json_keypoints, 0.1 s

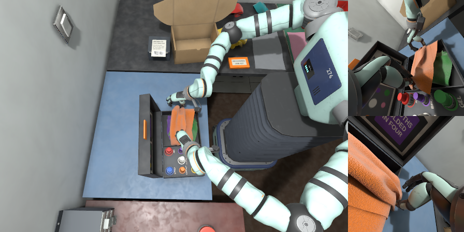R 572 -28 39, 4 -1 -100, 98 -18 4, 34, tips 13 16 104, 18 63 105, 3 63 105. L 555 166 108, 9 -15 -98, -53 83 -17, 0, tips 11 -31 104, 18 -40 105, 4 -34 103. Base. Camera 601 379 870, -2 -39 -92, -100 1 2
{"right": {"points": [568.0, -26.5, 158.9, 545.5, -22.9, 38.0, 598.9, -32.7, 40.0], "thumb": [12.8, 15.8, 104.0], "index": [18.1, 62.8, 105.1], "middle": [3.4, 62.6, 105.1]}, "left": {"points": [543.6, 183.6, 225.9, 549.4, 174.1, 106.0, 560.1, 157.6, 109.5], "thumb": [11.3, -31.2, 104.4], "index": [18.0, -40.3, 104.9], "middle": [4.0, -33.6, 102.8]}, "base": [0.0, 0.0, 0.000]}

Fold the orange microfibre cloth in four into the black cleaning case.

{"right": {"points": [568.4, -27.6, 159.3, 545.8, -23.9, 38.4, 599.5, -33.7, 40.4], "thumb": [12.9, 15.6, 104.0], "middle": [3.4, 63.1, 105.0]}, "left": {"points": [543.5, 183.3, 226.1, 549.2, 174.1, 106.1, 560.1, 157.3, 109.7], "thumb": [15.3, -55.6, 93.2], "index": [15.5, -24.3, 96.8], "middle": [4.2, -30.0, 101.1]}, "base": [-0.1, 0.0, 0.000]}
